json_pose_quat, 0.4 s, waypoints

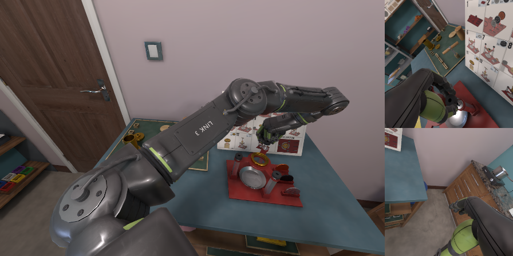R 423 -296 251, 0 0 -100, 100 0 0, 96, tips 15 -12 123, 21 106 124, 4 106 125, -13 107 122, -28 104 102. L 578 207 178, 0 0 -100, 54 -84 0, 17, tips 15 -30 125, 24 -60 126, 6 -64 125, -10 -43 56, -22 -42 51. Base. Head 51 38. Camera 78 65 574, 50 61 -62, 77 -63 0
{"right": {"position": [0.423, -0.296, 0.251], "rotation": [0.001, -0.707, -0.707, 0.000], "gripper": 0.096, "thumb": [0.015, -0.012, 0.123], "index": [0.021, 0.106, 0.124], "middle": [0.004, 0.106, 0.125], "ring": [-0.013, 0.107, 0.122], "little": [-0.028, 0.104, 0.102]}, "left": {"position": [0.578, 0.207, 0.178], "rotation": [0.000, -0.960, -0.279, -0.002], "gripper": 0.017, "thumb": [0.015, -0.030, 0.125], "index": [0.024, -0.060, 0.126], "middle": [0.006, -0.064, 0.125], "ring": [-0.010, -0.043, 0.056], "little": [-0.022, -0.042, 0.051]}, "base": [0.000, 0.000, 0.000], "head": [0.886, 0.665]}

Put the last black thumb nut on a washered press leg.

{"left": {"position": [0.578, 0.206, 0.159], "rotation": [0.001, -0.973, -0.229, -0.002], "gripper": 0.002, "thumb": [0.016, -0.044, 0.120], "index": [0.023, -0.054, 0.124], "middle": [0.006, -0.056, 0.122], "ring": [-0.011, -0.042, 0.056], "little": [-0.021, -0.041, 0.051]}}
